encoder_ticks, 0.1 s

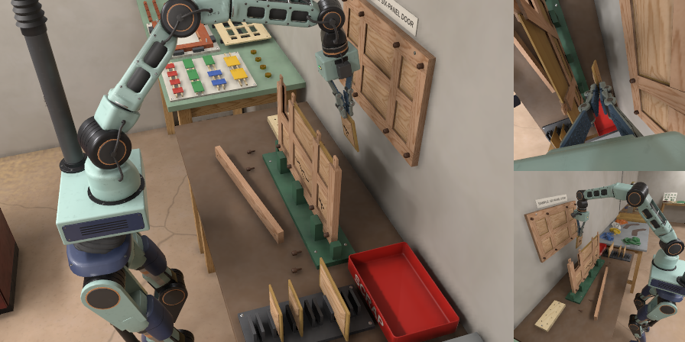R joints -21 38 -32 67 21 69 -103, 668 22 1153, 20 0 -98, 98 7 20, 4. Torso joints 409. Base. Camera 199 -1180 1953, 14 77 -62, 98 -21 -5
1815,2476,1681,2805,2286,2839,871,4,409,0,0,2048

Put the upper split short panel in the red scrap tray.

1853,2470,1672,2866,2321,2753,797,0,409,0,0,2048
